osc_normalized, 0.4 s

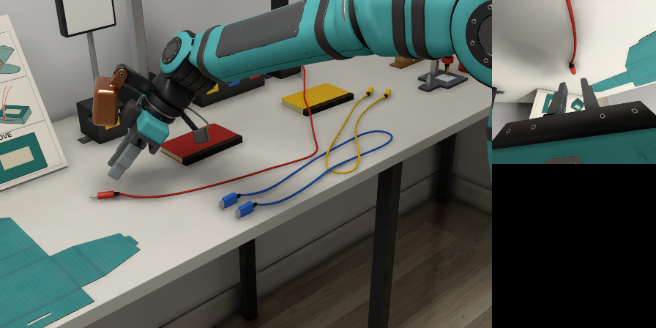R 782 230 59, 28 58 -77, -90 44 0, 27. Camera -158 626 600, 72 -51 -48, -59 -80 -3

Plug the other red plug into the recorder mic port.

[0.027, 0.058, -0.184, 0.000, 0.000, 0.000, 0.51]
